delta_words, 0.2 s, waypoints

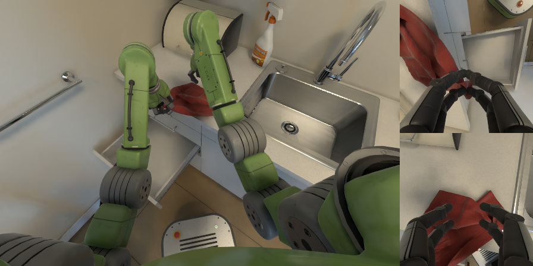R 23 445 550, 8 93 36, 92 8 -39, 50, tips 18 -33 147, 18 33 146, -18 33 147, -18 -33 147. L -142 476 427, 2 96 29, -71 22 -67, 0, tips 18 3 147, 18 -5 148, -18 -6 147, -18 8 147. Camera 1465, 0 84 54, 100 0 0

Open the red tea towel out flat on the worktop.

R left 50 down 6 away 63 tipaway 1 ccw 17 tipright 3 close 1t500500500i500500500m500500500r500500500 L right 0 tipaway 0 open 1t500466475i500548458m500546462r500454463
